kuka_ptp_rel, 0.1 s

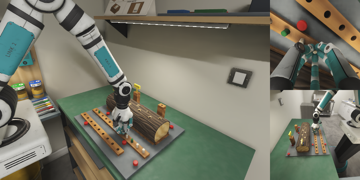R joints 10 27 123 0 30 -83, 486 -76 44, 0 0 -100, 31 95 0, 10, tips 0 -13 147, 12 -4 148, 8 11 147, -8 11 147, -12 -4 147. Torso joints 720. Base. Camera 132 -538 561, 62 66 -43, 74 -67 4

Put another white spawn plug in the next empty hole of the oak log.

PTP_REL {A1 0.01, A2 -1.34, A3 -0.05, A4 -0.01, A5 1.38, A6 0.00}
GRIP(0.0)
SET_thumb({thumb_x 0.0, thumb_y 4.1, thumb_z -2.8})
SET_index({index_x -5.1, index_y 2.0, index_z -3.9})
SET_middle({middle_x -3.0, middle_y -5.2, middle_z -3.7})
SET_ring({ring_x 3.2, ring_y -5.1, ring_z -3.8})
SET_little({little_x 6.3, little_y 2.1, little_z -3.9})
